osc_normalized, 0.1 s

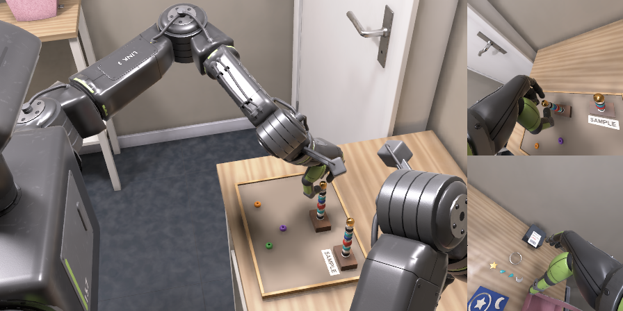R 573 -194 304, 0 0 -100, 100 0 0, 96, tips 15 -12 123, 21 106 124, 4 106 125, -13 107 122, -28 104 102. L 519 187 114, 0 -1 -100, -81 -58 0, 12, tips 18 -28 106, 17 -66 108, 7 -43 74, -10 -40 66, -21 -39 59. Base. Camera 271 -485 853, 9 73 -67, 98 -17 -5

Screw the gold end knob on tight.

[0.000, 0.000, 0.000, 0.000, 0.000, 0.000, -1.00, 0.000, 0.000, 0.000, 0.000, 0.000, 0.000, 0.000, 0.000, 0.000, 0.000, 0.000, 0.000, 0.000, 0.000, 0.000, -0.006, -0.002, 0.001, -0.009, 0.003, 0.326, 0.74, 0.000, 0.000, 0.000, 0.000, 0.000, 0.000, 0.000, 0.000, 0.000, 0.000, 0.000, 0.000, 0.000, 0.000, 0.000, 0.000, 0.000, 0.000]
